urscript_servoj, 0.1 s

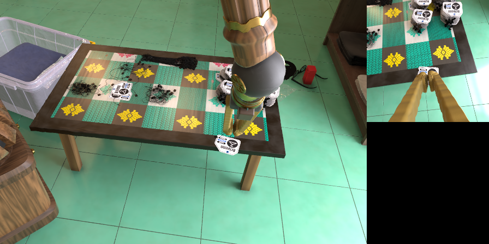R joints 45 64 96 55 32 -139, 749 -527 112, 31 30 -90, 70 -71 0, 1. Camera 237 -897 737, 47 53 -71, 78 -63 4
servoj([0.7800, 1.1193, 1.6670, 0.9531, 0.5613, -2.4262])
rq_move(254)

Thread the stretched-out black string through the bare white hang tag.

servoj([0.7807, 1.1201, 1.6670, 0.9536, 0.5611, -2.4277])
rq_move(246)
